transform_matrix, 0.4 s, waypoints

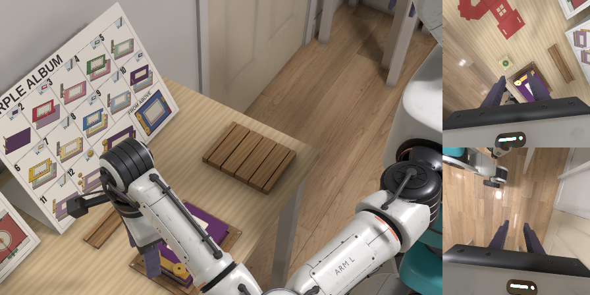R 320 -360 989, 0 0 -100, 100 5 0, 42. L 383 521 974, 0 0 -100, 91 -42 0, 60. Base. Camera -36 867 1915, 37 -51 -77, -80 -59 0
right matrix: -0.054 0.999 -0.004 0.320 0.999 0.054 0.002 -0.360 0.002 -0.003 -1.000 0.989; gripper: 0.042
left matrix: 0.417 0.909 -0.005 0.383 0.909 -0.417 0.000 0.521 -0.002 -0.004 -1.000 0.974; gripper: 0.060
base: 0.000 0.000 0.000

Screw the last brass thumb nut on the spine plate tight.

right matrix: -0.054 0.999 -0.004 0.320 0.999 0.054 0.002 -0.360 0.002 -0.004 -1.000 0.988
left matrix: 0.410 0.912 -0.008 0.378 0.912 -0.410 0.007 0.529 0.003 -0.010 -1.000 0.982
base: -0.001 0.000 0.000
